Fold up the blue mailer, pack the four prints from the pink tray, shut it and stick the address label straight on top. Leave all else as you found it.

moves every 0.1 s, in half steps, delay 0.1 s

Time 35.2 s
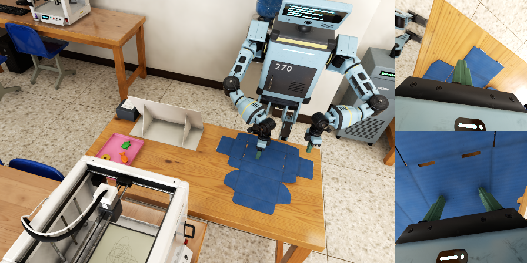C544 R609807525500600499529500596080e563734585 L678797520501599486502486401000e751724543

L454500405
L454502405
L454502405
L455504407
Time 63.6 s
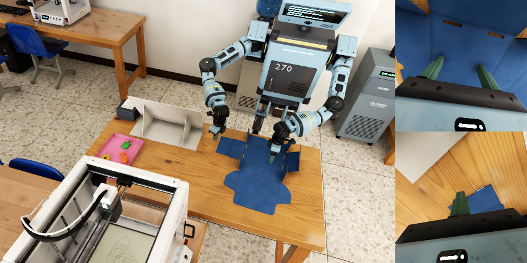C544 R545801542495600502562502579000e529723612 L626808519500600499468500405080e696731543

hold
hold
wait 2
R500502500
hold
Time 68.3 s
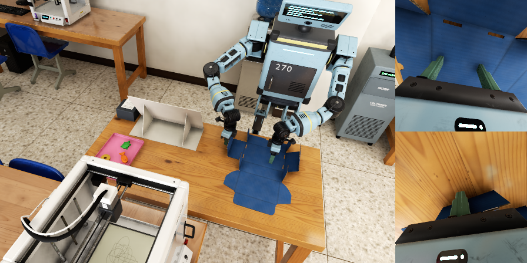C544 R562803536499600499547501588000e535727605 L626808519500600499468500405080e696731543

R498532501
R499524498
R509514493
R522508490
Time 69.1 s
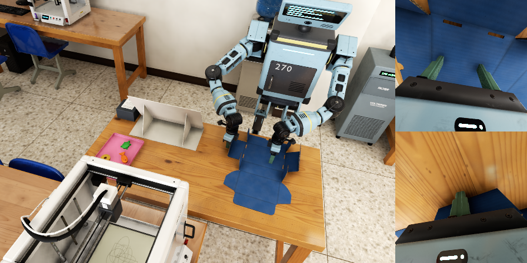C544 R566807535499600500548501588000e539729603 L626808519500600499468500405080e696731543

hold
hold
R513490494
R515478494
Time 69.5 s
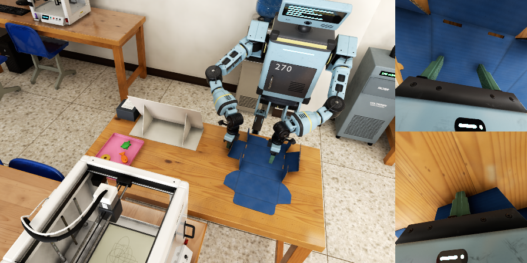C544 R566807535498600500548501588000e539729602 L626808519500600499468500405080e696731543

R519466493
R524458491
R534454486
R543454484
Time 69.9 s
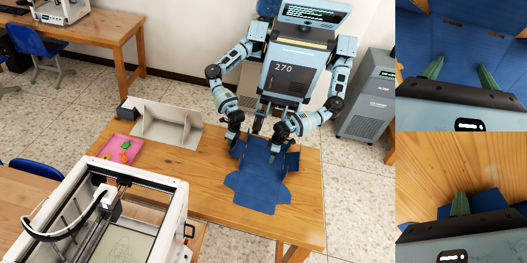C544 R568800535497600500548501588000e537726602 L626808519500600499468500405080e696731543

R549460482
R547472482
R543482484
R534486486499498498500e512492482
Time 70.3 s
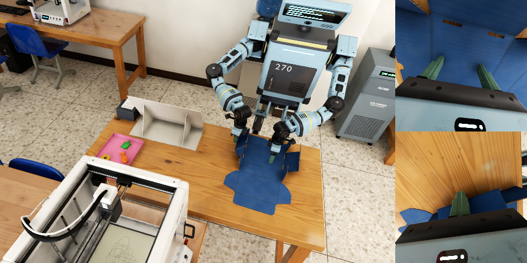C544 R575792532498600500547501588000e539724599 L626808519500600500468500405080e696731543

R492490502499486498500e491486505
R449492519501474498515 L503520503
R448490529501476498500 L503500503
R471484531501484498532 L495480505502500501503
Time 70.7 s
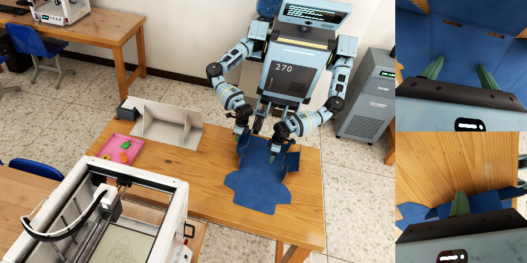C544 R572789534499600500536500593012e536722602 L626808519500600500468500405080e697731543

R496474528500492500500 L459476510504500515500
R508470529500498500530 L421486516508500527500
R516474533 L403502524511500532500
R518474532502500499530 L404502521511498530500
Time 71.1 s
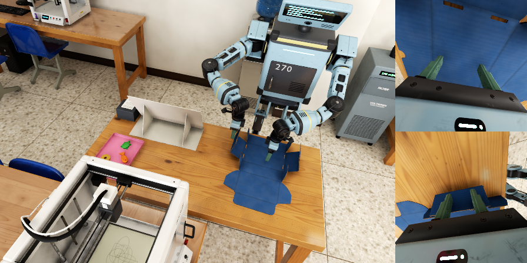C544 R572783540500600499531501595058e531719606 L615804522487599504468500405083e692732545

R521474529 L439500513508498521500
R525478530500500500519
R538482533
R554486537
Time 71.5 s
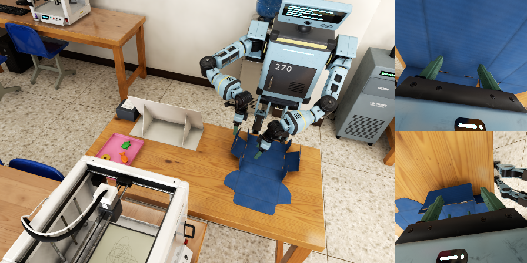C544 R575778546500600499531501595092e530717608 L604804524476597508469500405083e688733548

R573498537
R583516537e523516473 L500504500
R571548530
R547576520
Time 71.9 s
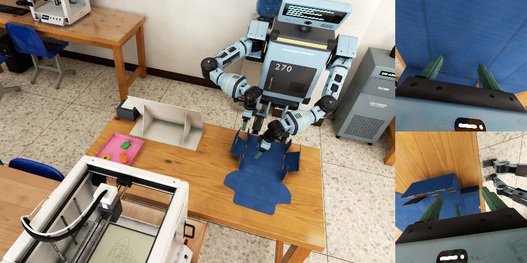C544 R590777554499600499531501595092e532719605 L605804524475597508469500405083e688733548

R522596510
R505594505
R499562502
hold
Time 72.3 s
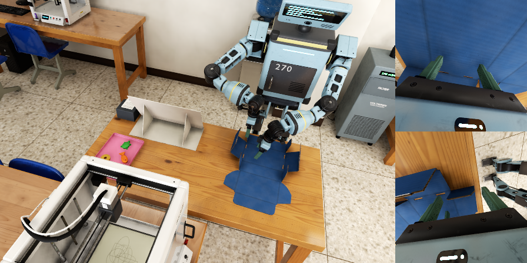C544 R596795556500600500532500595092e537728604 L604804524475597508469500405083e688733548

hold
hold
hold
R500502500
L501508502
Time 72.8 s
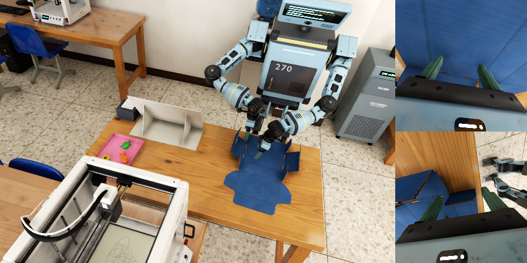C544 R596798557500600500531500595092e537729605 L605804524475597508469500405083e688733548

L501520504
R497500490 L501530504
R492500473 L501534502
R490492463500500500497 L502530499500500500503
